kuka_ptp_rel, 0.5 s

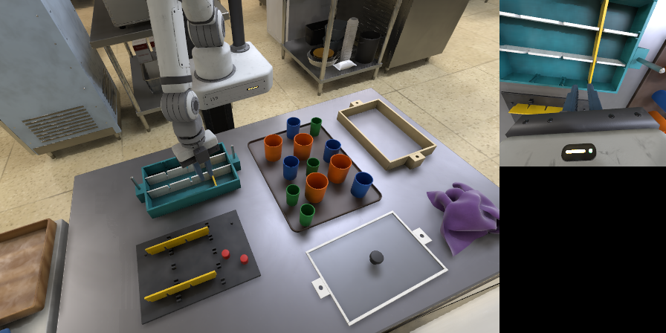R joints 22 32 120 10 22 136, 503 -160 87, 12 2 -99, -22 97 0, 17. Torso joints 493. Base. Camera 990 -162 649, -62 17 -76, 35 93 -7

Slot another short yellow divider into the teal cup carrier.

PTP_REL {A1 2.77, A2 9.35, A3 -20.56, A4 -4.90, A5 15.52, A6 -35.86}
